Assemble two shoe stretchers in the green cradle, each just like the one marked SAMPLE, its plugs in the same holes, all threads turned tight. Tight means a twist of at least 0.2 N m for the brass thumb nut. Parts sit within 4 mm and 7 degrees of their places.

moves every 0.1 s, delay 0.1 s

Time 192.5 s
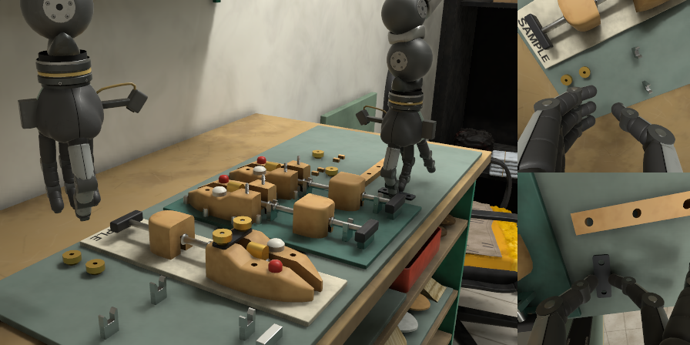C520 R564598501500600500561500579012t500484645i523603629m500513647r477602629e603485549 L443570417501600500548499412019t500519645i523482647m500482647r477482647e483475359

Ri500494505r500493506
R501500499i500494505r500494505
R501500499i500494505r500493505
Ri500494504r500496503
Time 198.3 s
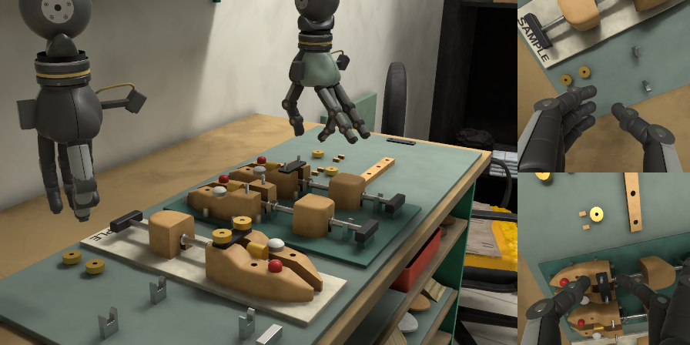C520 R526573512500600501573500432033t500473645i523600632m500524647r477602630e588474541 L443570416501600500548499412019t500519645i523482647m500482647r477482647e483474359

R539499547500524500500e544499519
R539499546500525500500e543498515
R539499546500526499500e542497512
R539499546500526499500e539499509
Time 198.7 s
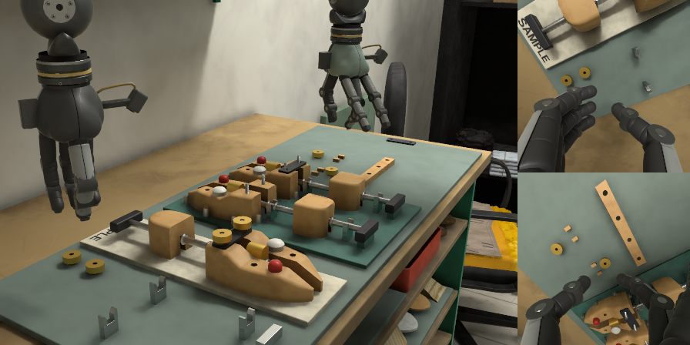C520 R542573532500600500546500411033t500473645i523602629m500524647r477601630e608474550 L443570417501600500548499412019t500519645i523482647m500482647r477482647e483475359

R539499546500527500500r500502498e541504508
R538499545500526500500e539507506
R539500546500527500500e535507503
R538500545500526500500
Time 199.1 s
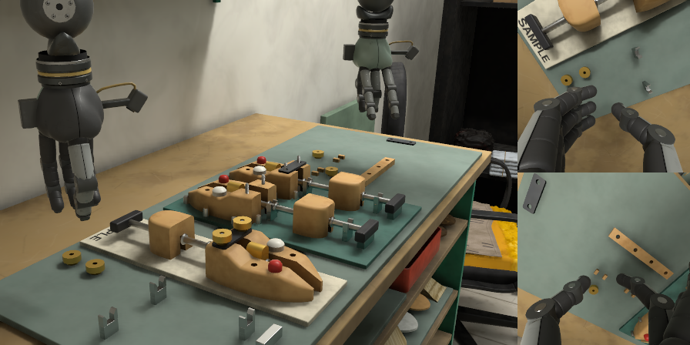C520 R559573552500600500508500400033t500473645i523603629m500524647r477601631e628475553 L443570417501600500548499412019t500519645i523482647m500482647r477482647e483474359

R538502545500524500500
R537507544501523499500
R536514542501521499500
R531524536500518500500
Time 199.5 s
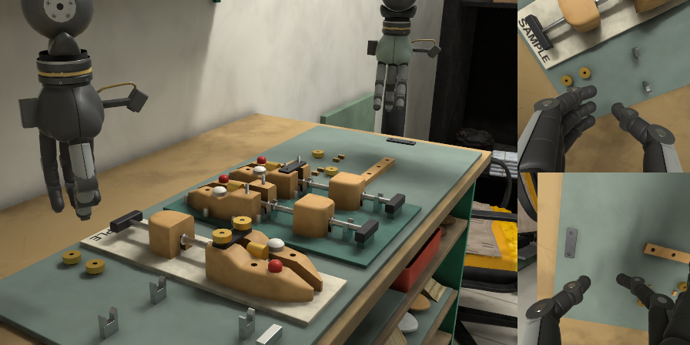C520 R575574572500600499471499404033t500473645i523603629m500524647r477601631e642479553 L443570417501600500548499412019t500519645i523482647m500482647r477482647e483475359

R524532528500515500500
R514532517501511500500
R506527506501506500500
R501514500501502500500
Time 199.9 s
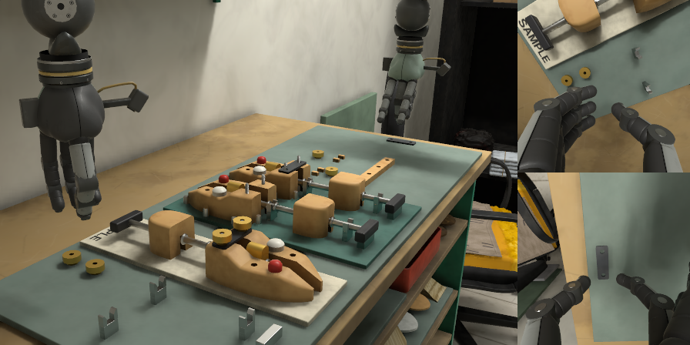C520 R586587584500600499450499414034t500473645i523603629m500524647r477601631e645484553 L443570417501600500548499412019t500519645i523482647m500482647r477482647e483475359

R500504498
hold
hold
hold
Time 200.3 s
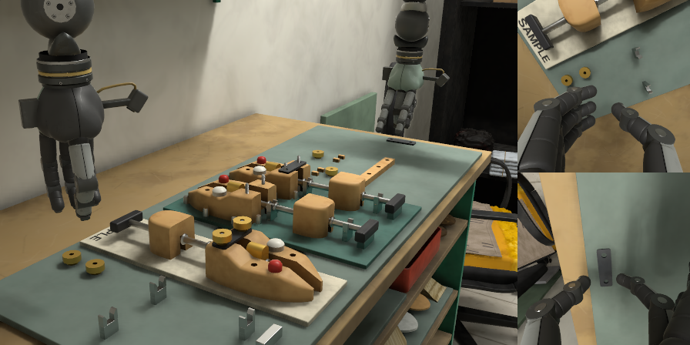C520 R586591585500600500448500415034t500473645i523603629m500524647r477601631e644486553 L443570417501600500548499412019t500519645i523482647m500482647r477482647e483475359

hold
hold
R500498498
hold
hold
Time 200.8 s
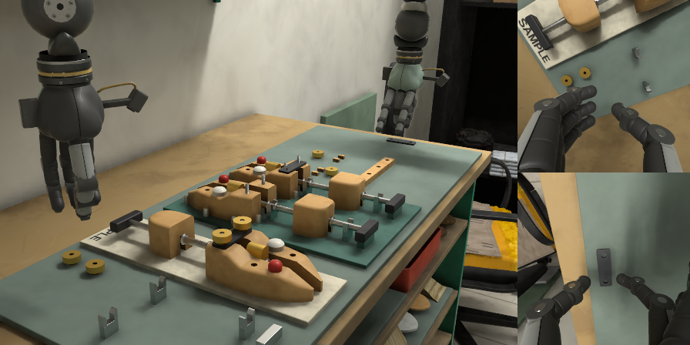C520 R586591585500600500448500415034t500473645i523603629m500524647r477601631e644486553 L443570417501600500548499412019t500519645i523482647m500482647r477482647e483475359

hold
R500507498500501500500
R500514498
R500516498
R500514498
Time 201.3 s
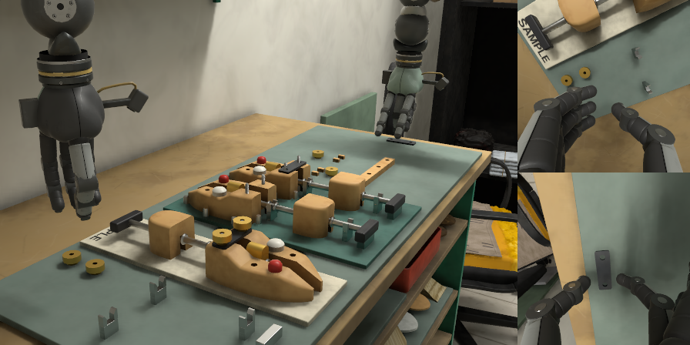C520 R586594584501600499447500415034t500473645i523603629m500524647r477601631e643487554 L443570417501600500548499412019t500519645i523482647m500482647r477482647e483475359

R501508498
hold
Rm500501500
hold
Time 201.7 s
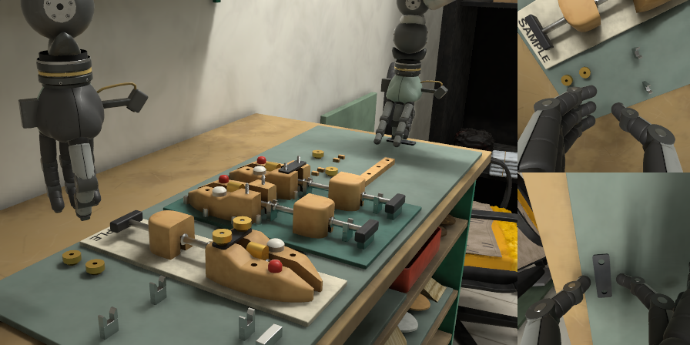C520 R585598584500600500447500415033t500473645i523603629m500524647r477601631e642488554 L443570417501600500548499412019t500519645i523482647m500482647r477482647e483475359

R501500499t500501500m500499500r500502498
Rt500504500m500495500
hold
Rt500504500
Rt500504500m500495500
Rt500504500m500495500
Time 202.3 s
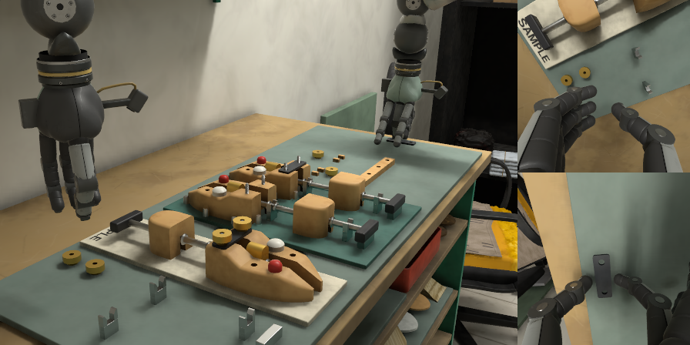C520 R585598584500600500447500415027t500476645i523603629m500520646r477600631e642488554 L443570417501600500548499412019t500519645i523482647m500482647r477482647e483475359

Rt500504500
Rt500504500m500495500
Rt500504500m500495500
Rt500505500
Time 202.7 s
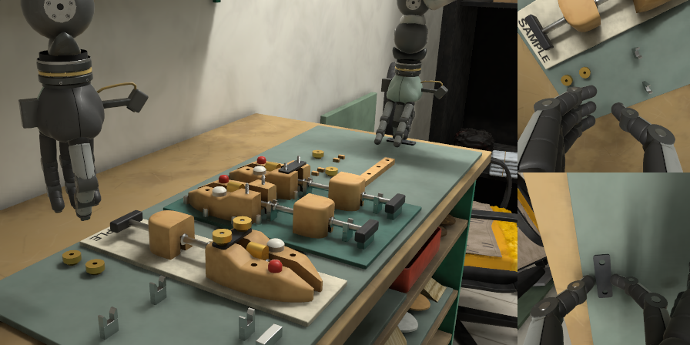C520 R586598584501600500447500415019t500479645i523603629m500516646r477600631e642488554 L443570417501600500548499412019t500519645i523482647m500482647r477482647e483475359

R501499499m500495500
Rt500505500m500500501
Rt500501499i500499501m500496498r500502498
R500500499t500504498i500496503m500491496r500499501
Ri500494505m500492496r500496504
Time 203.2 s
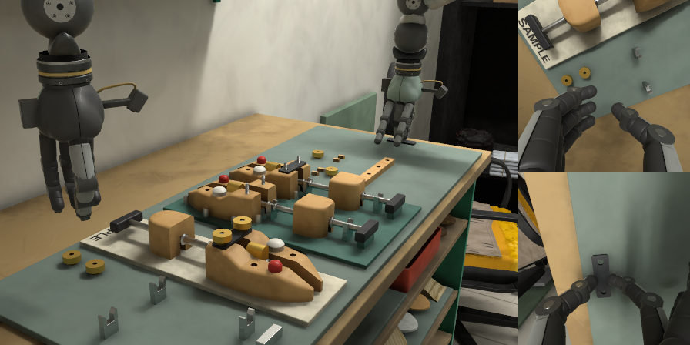C520 R586598584500600500447500415012t500483645i523602629m500512647r477600631e642488554 L443570417501600500548499412019t500519645i523482647m500482647r477482647e483475359

Rt500505498i500494505m500492497r500494505
R501500499t500504499i500494505r500494505
Ri500494505r500495504
Ri500493505
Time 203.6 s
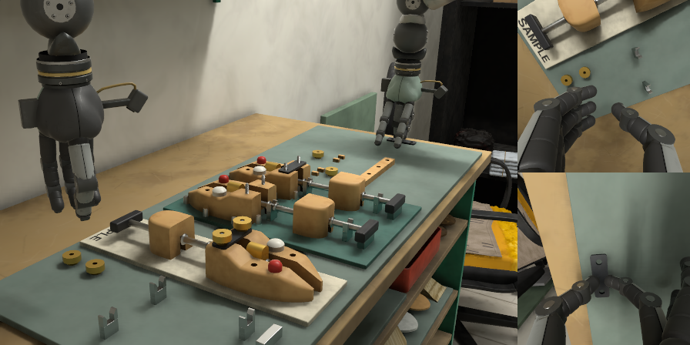C520 R585598584500600500447500415005t500486643i523596635m500509645r477594636e642488554 L443570417501600500548499412019t500519645i523482647m500482647r477482647e483475359

Ri500493504
R501497499i500493504
R501492499i500493504r500499501
R500481498500498500500
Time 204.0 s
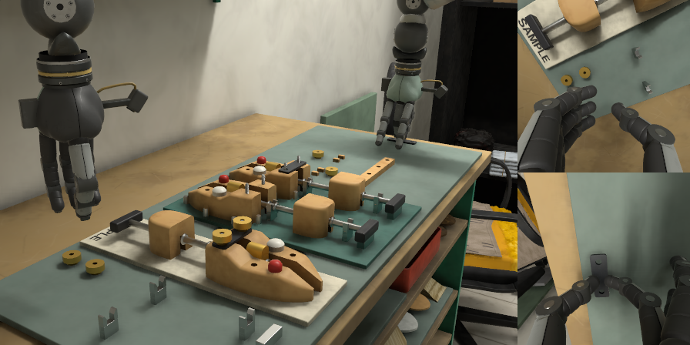C520 R586597584501600500447500415005t500485644i523587640m500508645r477592638e642488554 L443570417501600500548499412019t500519645i523482647m500482647r477482647e483475359

R498470495500495500500i500495503
R491460487500492500500
R485456478500490500500
R476462468500487500500
